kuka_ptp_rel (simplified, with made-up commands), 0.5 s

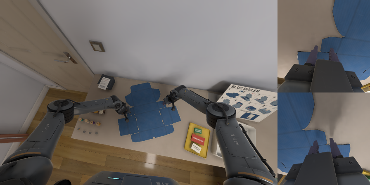R joints 58 20 -113 47 -44 5 104, 491 -227 909, -3 10 -99, 31 -94 -11, 40. L joints 49 27 -103 77 -44 -26 150, 373 129 910, 3 -9 -99, 31 -95 10, 40. Torso joints 734. Base. Head 5 69. Camera 216 5 1841, 36 3 -93, 9 -100 0

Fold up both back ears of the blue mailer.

R: PTP_REL {A1 -2.44, A2 -3.56, A3 -0.50, A4 -6.78, A5 1.29, A6 2.20, A7 -1.48}
L: PTP_REL {A1 -1.48, A2 -1.90, A3 -0.26, A4 -4.37, A5 2.00, A6 1.20, A7 -2.15}
